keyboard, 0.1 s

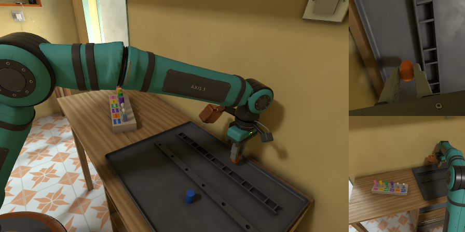R 238 452 514, 0 100 0, -77 0 -63, 23. Camera 1278, 2 51 86, 100 -5 0

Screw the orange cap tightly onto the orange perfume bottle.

> a14 r15 w9 q4 x5
